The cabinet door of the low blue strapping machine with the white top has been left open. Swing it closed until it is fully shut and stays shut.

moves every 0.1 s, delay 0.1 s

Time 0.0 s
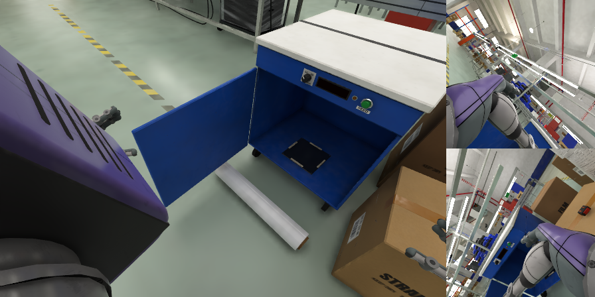C547 R590590281455496589589509545096t515488623i521606624m504606625r487607622e555596162 L445580336586489549550530419096t515512623i521394624m504394625r487393622e393555238

hold
R500503500 L500503500
R500511500e502509499 L500510500e503510498
R500521500e504518498 L500519501e505518498
R501527500499500501500e504524498 L500525501e506523499
R501528500e502524499 L501527500500500500500e506523500
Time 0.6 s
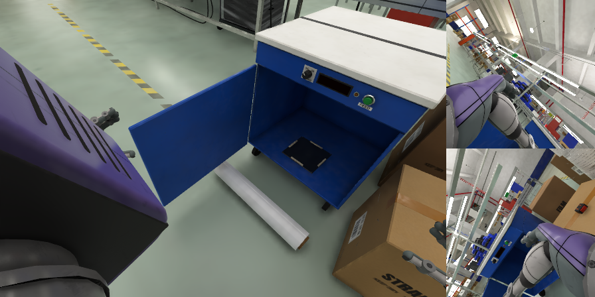C547 R588591280455496589589509545096t515488623i521606624m504606625r487607622e554595160 L444580335586489549550530419096t515512623i521394624m504394625r487393622e393555236

R500524500e504522499 L500525500e506521500
R500521500e506521497 L500522500e505519499
R500517500501500499500e508519496 L500518500e505517499
R500513500e510517495 L500514499e505515497
Re509510496 Le503509497
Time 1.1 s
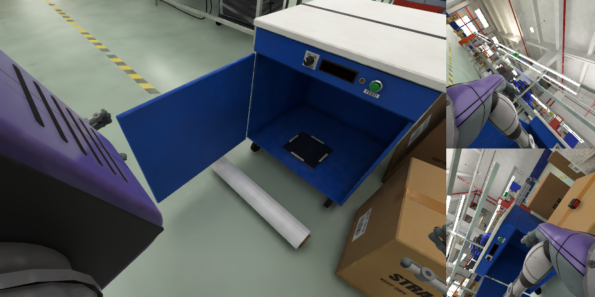C547 R585589277455496589589509545096t515488623i521606624m504606625r487607622e554593156 L441579332586489550550530419096t515512623i521394624m504394625r487393622e393552233

R499500500
R499498500
hold
L500501500
L499500502
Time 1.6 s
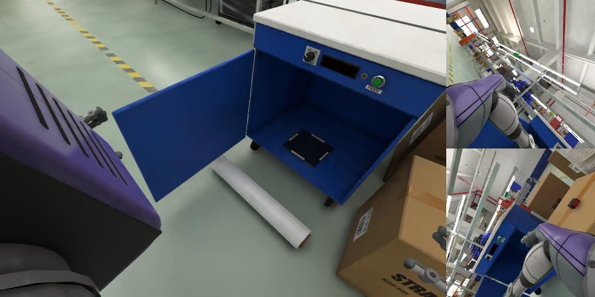C547 R584587277455496589589509545096t515488623i521606624m504606625r487607622e554592155 L440577331586489550550530419096t515512623i521394624m504394625r487393622e393551232

L497498512498499503500
L495496525496499508500
L493493538494499512500
L491492546493498514500
L491492550492497516500
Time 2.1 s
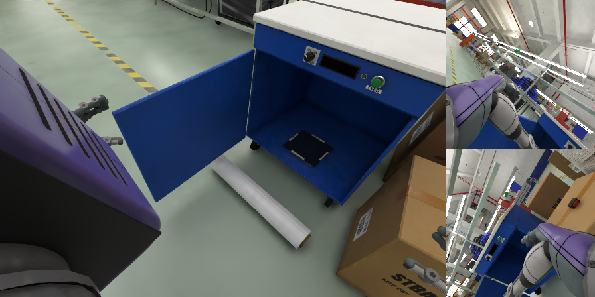C547 R584587277455496589589509545096t515488623i521606624m504606625r487607622e554592155 L437575346586505551547531417096t515512623i521394624m504394625r487393622e389549240

L492492552491497517500
L493493552490497516500
L494495553490497516500
L494497553490498516500
L495498553490498516500
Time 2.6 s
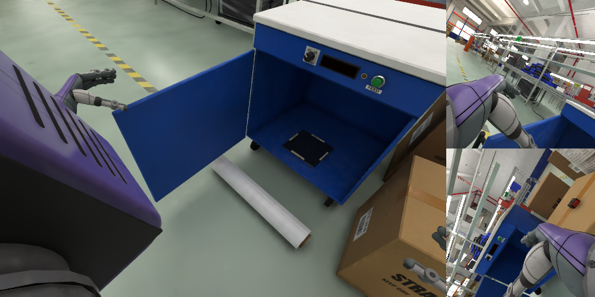C547 R584587277455496589589509545096t515488623i521606624m504606625r487607622e554592155 L434573376577541549540529413096t515512623i521394624m504394625r487393622e386546260

L497501553490497516500
L499503553490497515500
L502507553489498515500
L505512551489498515500
L509519547489498515500e519484555
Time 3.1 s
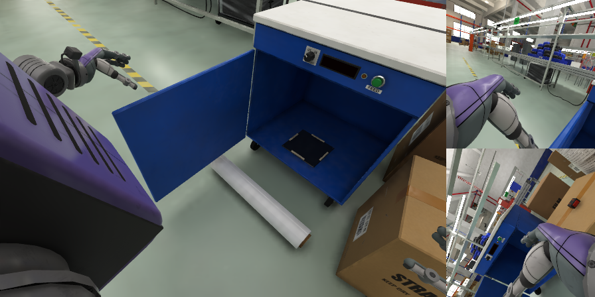C547 R584587277455496589589509545096t515488623i521606624m504606625r487607622e554592155 L434577400563566542536523409096t515512623i521394624m504394625r487393622e390541288

L513526543489498514500
L518535532490499511500
L521540521492499509500
L519537510494499506500
L516529502497499503500
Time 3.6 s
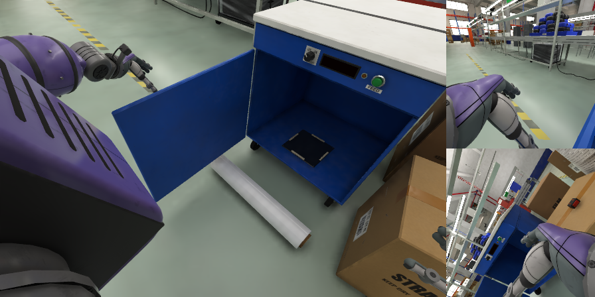C547 R584587277455496589589509545096t515488623i521606624m504606625r487607622e554592155 L443595414549582530534514407096t515512623i521394624m504394625r487393622e402537310

L509518499498500502500
L503506499
hold
hold
L505500495
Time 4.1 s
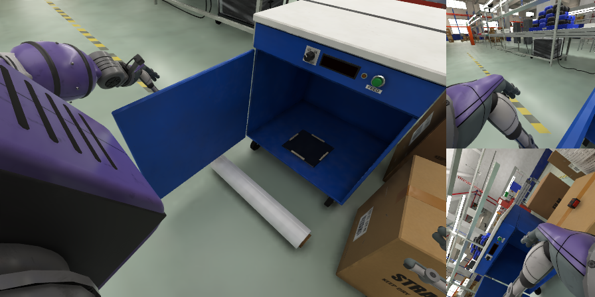C547 R584587277455496589589509545096t515488623i521606624m504606625r487607622e554592155 L445599414547583529533513407096t515512623i521394624m504394625r487393622e404537312

L510501488
L514501483501501500500
L517501479502502500500e491510486
L525502472502504500500
L531502466502505500500t502507498
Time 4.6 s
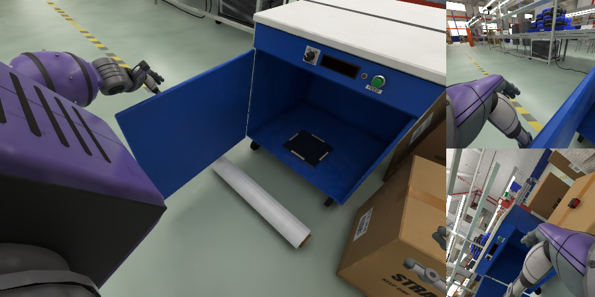C547 R584587277455496589589509545096t515488623i521606624m504606625r487607622e554592155 L455600403548583529530516406096t514507625i521394624m504394625r487393622e400542306

L536502464503505500500t502508498
L540502464503505500500t502508498
L542502466503505500500t502506498e501517492
L544502467503505500500t500501500e504514498
L547502469503505500500t499498501
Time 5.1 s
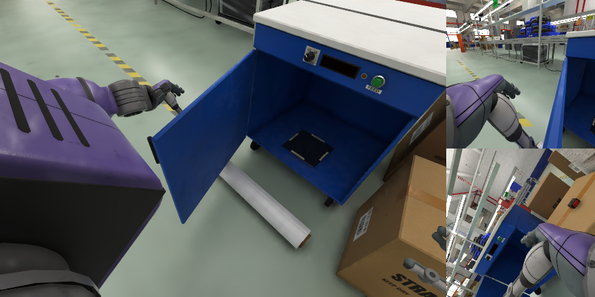C547 R584588277455496589589509545096t515488623i521606624m504606625r487607622e554592155 L474601386550581530522521405096t516516622i521394624m504394625r487393622e400553300

L548502473503505500500
L549502476503505500500
L549502478502504500500e520512518
L550502481502504499500e525515519
L551502484503504499500
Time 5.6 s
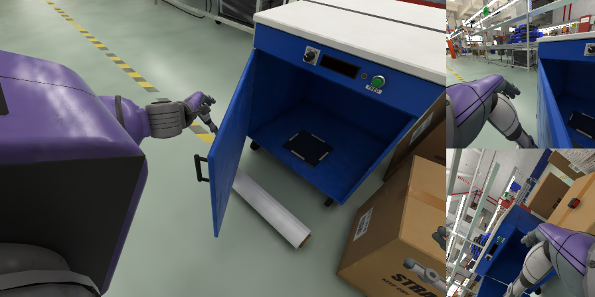C547 R584587277455496589589509545096t515488623i521606624m504606625r487607622e554592155 L500602374552580531515526405096t515512623i521394624m504394625r487393622e409561307

L550503487503503500500
L550502489502503500500
L550501492502503499500
L548501495502503499500
L546501498502503499500e541522504
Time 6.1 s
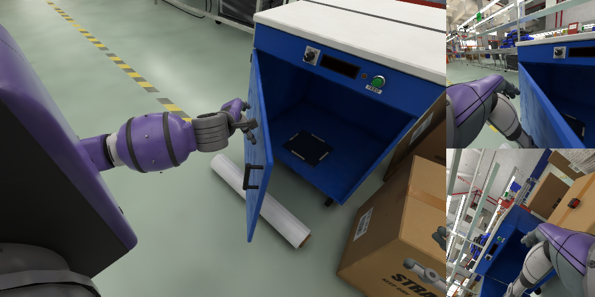C547 R584587277455496589589509545096t515488623i521606624m504606625r487607622e555592155 L527603369554578532511531405096t515512623i521394624m504394625r487393622e430578310

L542501499502502499500e538516504
L541501501502502499500
L538501502502502499500
L535501503502502499500
L534501504502501499500
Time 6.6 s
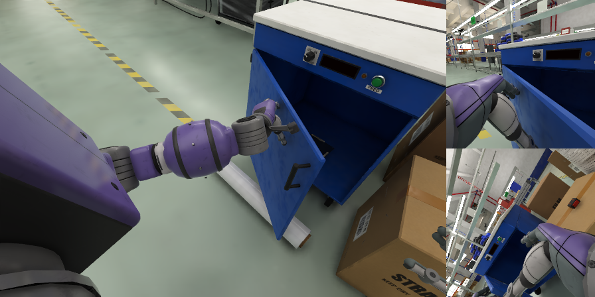C547 R584587277455496589589509545096t515488623i521606624m504606625r487607622e555592155 L548603369556576533508534406096t515512623i520394624m504394625r487393622e450585311

L533501506502501499500
L531501507502501499500e530500502
L531501507502501499500
L529501508
L529501509501501499500
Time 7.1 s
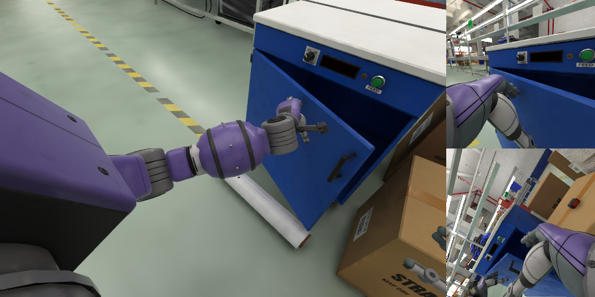C547 R584588277455496589589509545096t515488623i521606624m504606625r487607622e555592155 L565604373558574534507537407096t515512623i521394624m504394625r487393622e467586311

L527501510502501499500
L528500510
L527500510501500499500
L526500511501500499500e528491501
L525501512501500499500e528489502
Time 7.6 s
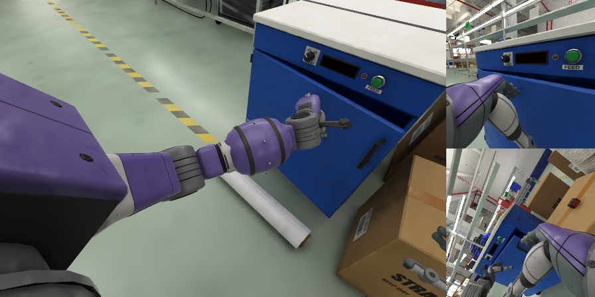C547 R584588277455496589589509545096t515488623i521606624m504606625r487607622e554592155 L579604378559573535507539408096t515512623i521394624m504394625r487393622e482583311

L523501513502500499500e528488500
L523501513e529487499
L521500512501499499500e528486499
L518500511501499499500
L515500510
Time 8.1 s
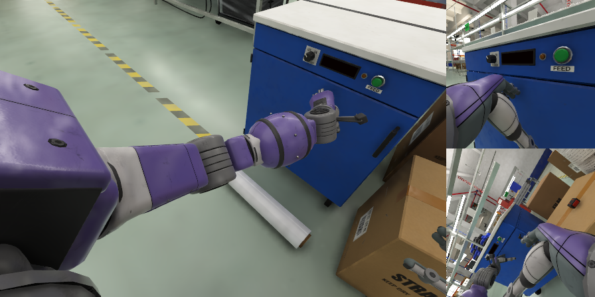C547 R584587277455496589589509545096t515488623i521606624m504606625r487607622e554592155 L591604385560571537508541409096t515512623i521394624m504394625r487393622e497576311

L509500507
L507501505
Li503495498
Li505493498
Li506492498
